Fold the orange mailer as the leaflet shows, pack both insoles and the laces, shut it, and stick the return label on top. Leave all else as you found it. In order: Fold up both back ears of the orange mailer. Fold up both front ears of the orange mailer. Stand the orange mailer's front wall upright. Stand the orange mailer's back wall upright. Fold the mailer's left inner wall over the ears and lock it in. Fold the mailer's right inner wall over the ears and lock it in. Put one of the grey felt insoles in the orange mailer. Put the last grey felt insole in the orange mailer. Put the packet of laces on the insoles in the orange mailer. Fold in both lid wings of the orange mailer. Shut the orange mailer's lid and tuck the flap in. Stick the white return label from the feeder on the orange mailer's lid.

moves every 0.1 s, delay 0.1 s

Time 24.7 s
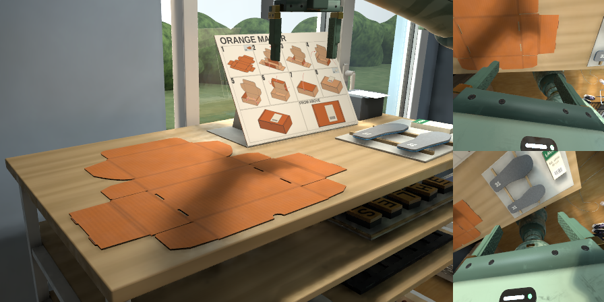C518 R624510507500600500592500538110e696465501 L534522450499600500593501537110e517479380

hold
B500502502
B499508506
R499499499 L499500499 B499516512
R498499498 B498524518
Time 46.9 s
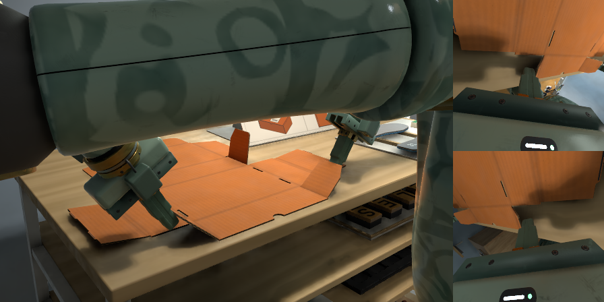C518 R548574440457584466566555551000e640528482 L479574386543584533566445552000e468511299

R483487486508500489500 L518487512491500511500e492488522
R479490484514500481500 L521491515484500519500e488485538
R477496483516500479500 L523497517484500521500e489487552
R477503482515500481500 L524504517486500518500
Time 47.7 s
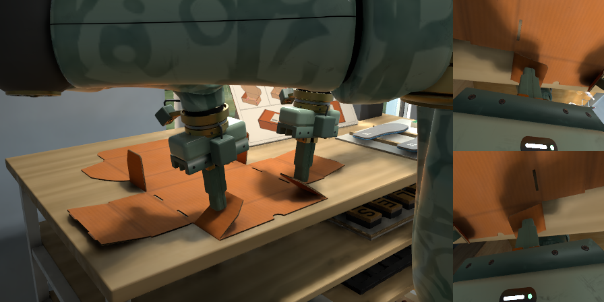C518 R531575427490599491578514561000e595517477 L495575399511599508578486561000e462505328

R497511497e498512497 L505510502500500500500
R500501499e501503500 L501500500
R505486503e505491504 L496487497
R511476508e510483509 L490476492
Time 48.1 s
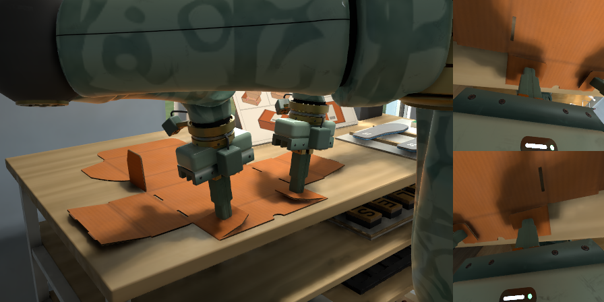C518 R530577426489599491578514561000e593521476 L497578400511599508578486561000e463508331

R518474514e519482512 L482474486
R524478518e527484514 L476478481
R528485521503500497500e525484512 L473485479498500503500
R528492519505498494500e518487508 L472493483495500506500
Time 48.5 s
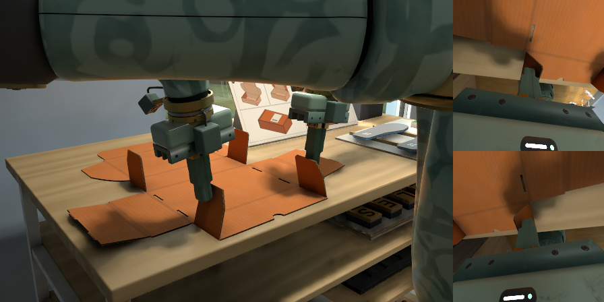C518 R539567433489599492578514561000e601513481 L488568393510599508578487561000e463502321

R522496506505483498500 L473500507495500506500
R517498492503467504500 L480506533497500504500
R514499486503461507500 L503509543497500504500
R513499484503460507500 L528510542497500504540
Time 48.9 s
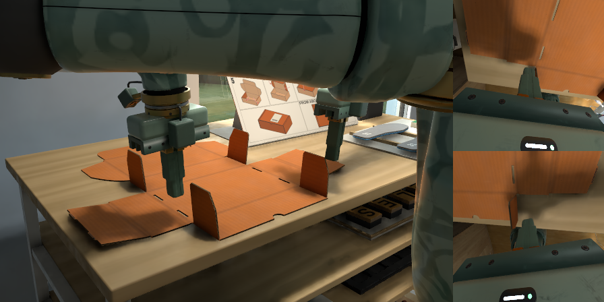C518 R548566433489599495547510588000e609513484 L480569402503600501579497562000e462501331

R512499483503459507500e509517500 L541509539498500503540
R510499484503460507500e508519499 L544508538499500503540
R505500484503460507500 L543507537499500502540
R499501483502460507500 L540506535499500502540
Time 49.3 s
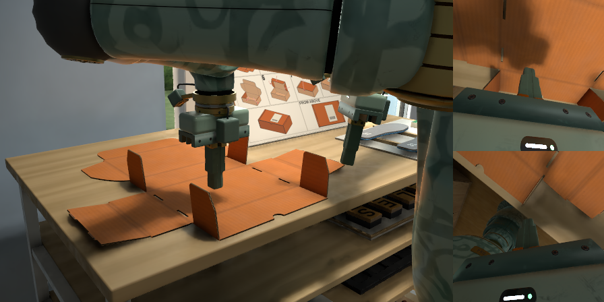C518 R552565427483598491493508599000e612519483 L495572417499600498579502562002e466501350

R495502482502460507500 L532505529500500501540
R493502483503463507500 L524504522500500501540
R495501489502477505500 L514502511500500500540
L505500503501501500530
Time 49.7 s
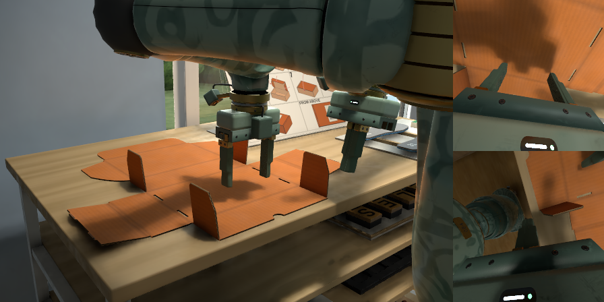C518 R550566419480597484440501580000e609525481 L507574428497600497579505562094e474501368

hold
L500499500500500500500
hold
hold
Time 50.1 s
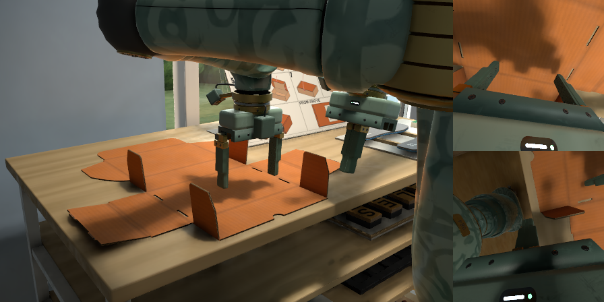C518 R550566419480597484438500579000e609526481 L508574429497600497579504561110e475501369

R495514503500499500500 L499510500500499500500
R490527506e504525492 L498520500
R493520504 L498518501
R498506501 L499511501
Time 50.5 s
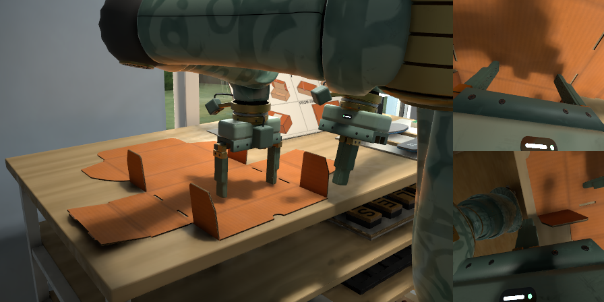C518 R547574421480597483438501578000e610532479 L507580429497600497578504562110e475504369

L498509500
R499500501 L498512500
R495498506 L498512500
R492496510
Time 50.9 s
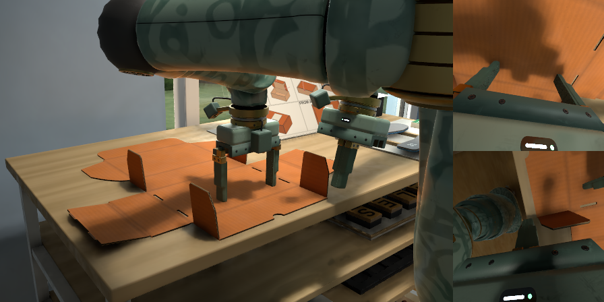C518 R547574421480597484438500578000e611533479 L507580429499600500579501562109e475507369

R491490512
R490485512
R489484513
R487485516
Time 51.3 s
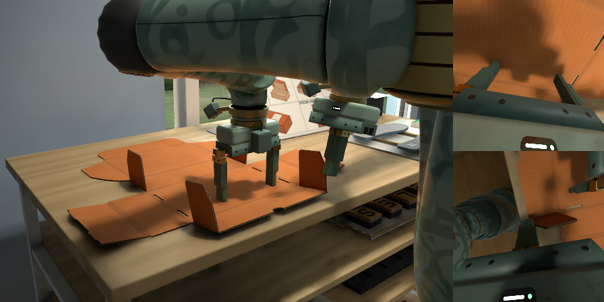C518 R544569425480597483438501578000e610530480 L507580429499600500579501562109e474507368

R485487518
R484490520
R483494521500500502500
R483498522499500503500
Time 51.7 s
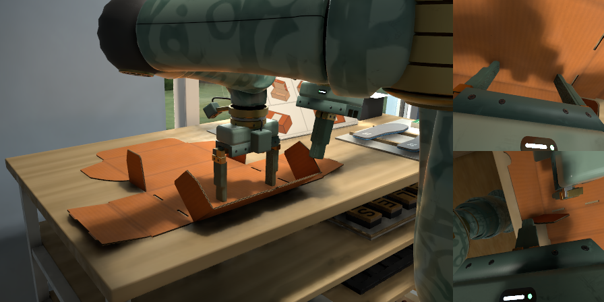C518 R538563431480596483437501578000e608525481 L507580430499600500578501562109e475507369

R484502522499501503500
R485506521499501503500e502511497
R487509518499500502500
R489511515499500501500
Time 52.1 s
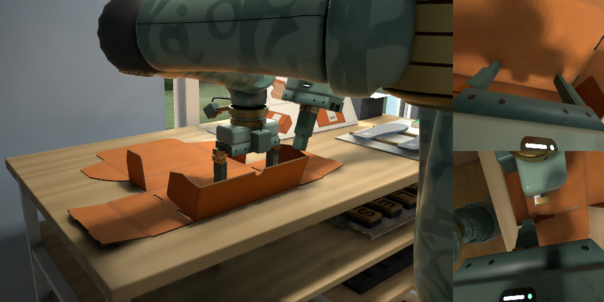C518 R531563440475595479437500578000e609527480 L507580430499600500578501562109e475507369

R494511509
R498509504 L498508498
L494492494
L491473489498500502500
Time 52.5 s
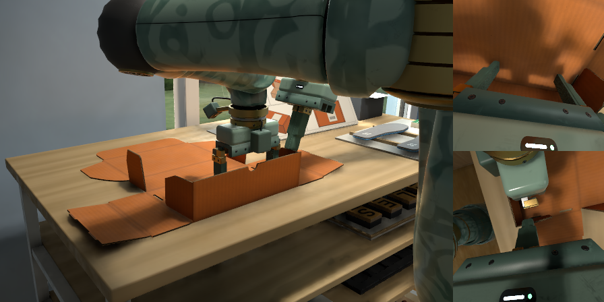C518 R529563442474594479438500578000e609528480 L507580429499600499578502562110e475507369

L494455490503500502500
L499451491507500503500
L504461493509500505500
L508474495508500506500
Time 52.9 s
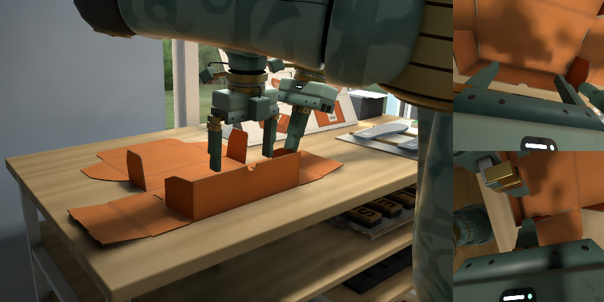C518 R529563442474594479438500578000e609528480 L505562425495600506578500562110e471496362

L514488496508500507500
L519499495508500507500
L515507496506500504500
L508511499503500502500
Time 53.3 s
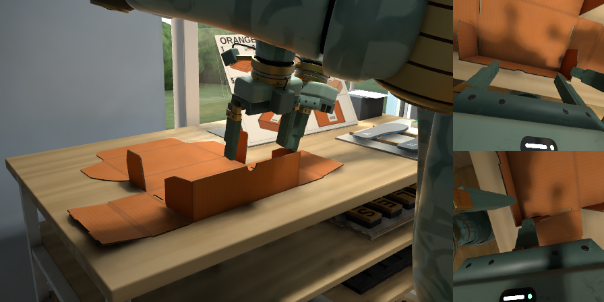C518 R529563442474594479438500578000e609528480 L512558423485597519578500562110e472489361

L503512500
L501511500
L500511500499500502500
L500512500498500503500
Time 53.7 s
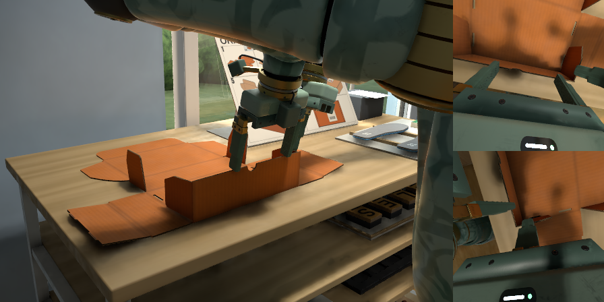C518 R529563442474594479438500578000e609528480 L513563423483596520578501563110e472492362

L500512500
L499512500497500501500
hold
hold
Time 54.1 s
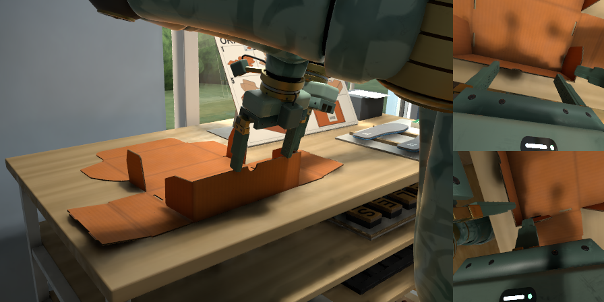C518 R529563442474594479438500578000e609528480 L513563423482596521578501563109e473491363

R496492507503500495540
R489480518506500492540
R475483534508500491540
R464495547508500490540
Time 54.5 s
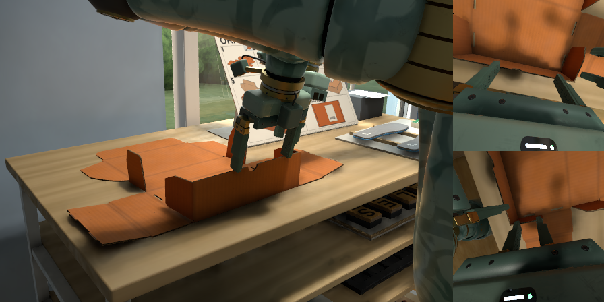C518 R523558450483598487438500578040e600519479 L513563423482596521578501563109e472491363

R459500552507500490540
R460503551508500491516
R467516542507500493500
R476531532506500495500
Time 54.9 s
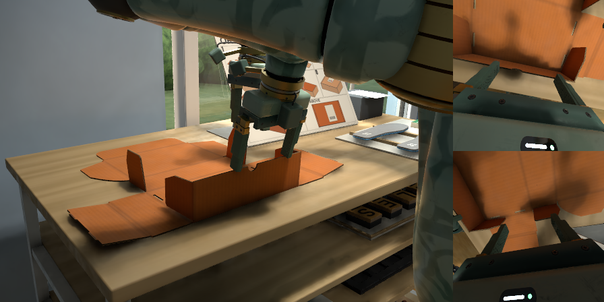C518 R507560470498600496437502578085e580513468 L513563423482596521578501563109e473491363

R487538519504500497500
R496537506
R504523497
R508507491
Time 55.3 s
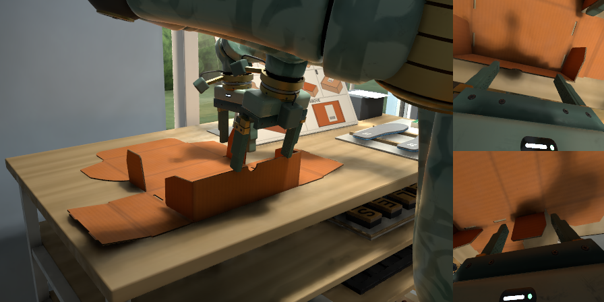C518 R504573474501600499437501578085e574518462 L513563423482596521578501563109e473491363

R508497491
R505494493
R505493492
R506492490
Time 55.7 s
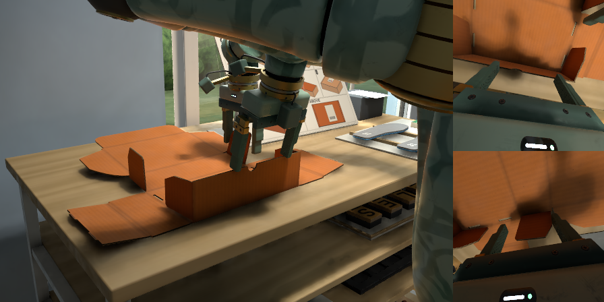C518 R507571471499600501438499578087e579519467 L513563423482596521578501562109e472491363

R508491488
R509491487
R510492485
R511494484
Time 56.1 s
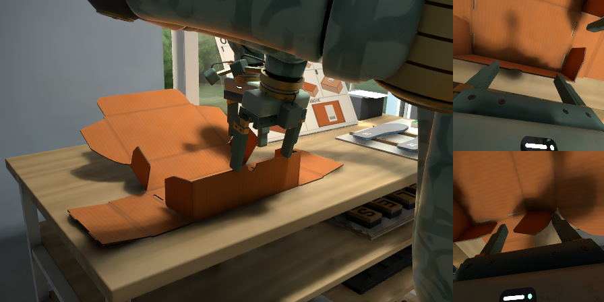C518 R509566468499600502438498578087e582517469 L513563423482596521578501562109e472491363

R511496484
R512498483
R512501484497497498500
R512503486498495498500
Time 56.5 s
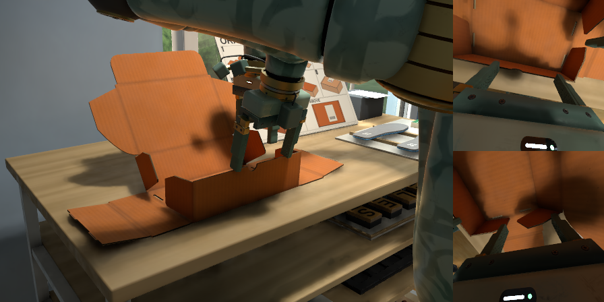C518 R515563461499600502436498577086e586516473 L513563423482596521578501562109e472491363

R512505487498496498500
R511507486
R510508487
R508510488498500499491
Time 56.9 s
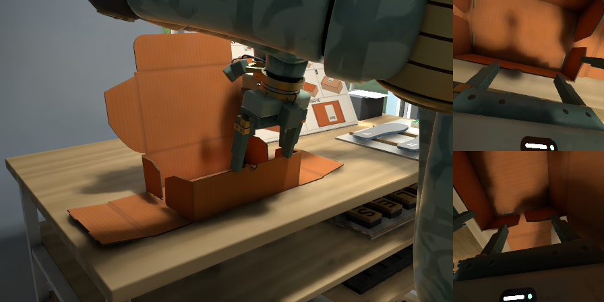C518 R519563456499600502434498575085e589516474 L513563423482596521578501562109e472491363

R505510491498502499500
R502510493498504498500
R501510495498503499500
hold
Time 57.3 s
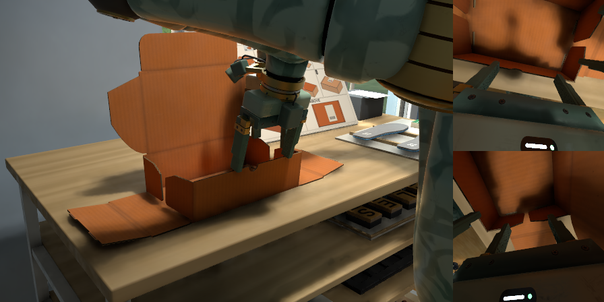C518 R520563454500600501437499577074e589515475 L513563422482596520578501562109e472491363

hold
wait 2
L490494497496500501460
R502509497499500499486 L480478490495500499460
L463478480495500498460
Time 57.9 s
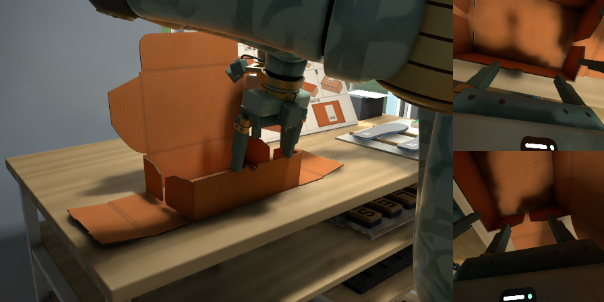C518 R520563454499600500437499578075e589515475 L512562422483597518578502562096e472490362

L450489471495500497460
L444496468496500496460
L443498469496500497471
R501506498 L441502471496499497500
